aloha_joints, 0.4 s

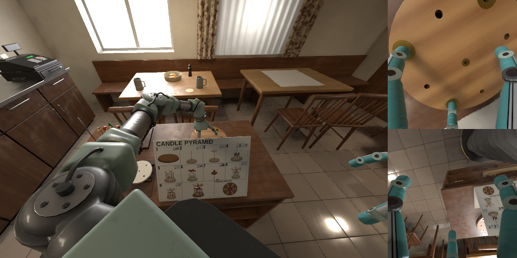R joints 105 45 -74 116 -121 138 114, 403 -205 391, 0 0 -100, 0 100 0, 142, tips 0 -82 147, 71 41 147, -71 41 147. L joints 82 40 -112 57 -88 63 -55, 621 358 47, 14 -16 -98, 64 -74 21, 142, tips 0 83 147, 71 -41 147, -71 -41 146. Torso joints 446. Base. Head 37 42. Camera 94 50 668, 59 44 -68, 60 -80 0
[1.434, 0.702, -1.963, 0.990, -1.542, 1.099, -0.966, 1.00, 0.000, 0.083, 0.147, 0.071, -0.041, 0.147, -0.071, -0.041, 0.146, 1.835, 0.779, -1.297, 2.025, -2.108, 2.416, 1.983, 1.00, 0.000, -0.082, 0.147, 0.071, 0.041, 0.147, -0.071, 0.041, 0.147, 0.446, 0.000, 0.000, 0.000, 0.637, 0.738]

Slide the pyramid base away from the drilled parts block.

[1.416, 0.692, -1.957, 0.966, -1.536, 1.090, -0.977, 1.00, 0.000, 0.082, 0.147, 0.071, -0.041, 0.147, -0.070, -0.040, 0.147, 1.834, 0.777, -1.299, 2.021, -2.109, 2.415, 1.981, 1.00, 0.000, -0.082, 0.147, 0.071, 0.041, 0.147, -0.071, 0.041, 0.147, 0.446, 0.000, 0.000, 0.000, 0.637, 0.738]
